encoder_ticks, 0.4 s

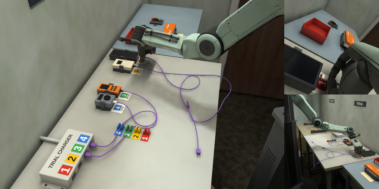R joints -39 32 51 -45 -68 85, 685 309 870, 18 -1 -98, 83 -54 16, 0, tips 22 47 129, 26 63 131, 9 54 77, -13 51 69. Torso joints 766. Base. Camera -536 576 1620, 77 -16 -62, -20 -98 1
1608,2408,2630,1531,1276,3018,0,22,47,129,26,63,131,9,54,77,-13,51,69,766,0,0,2048

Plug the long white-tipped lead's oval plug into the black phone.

1604,2426,2599,1526,1284,3031,0,24,55,125,27,57,127,9,54,76,-13,51,68,766,0,0,2048
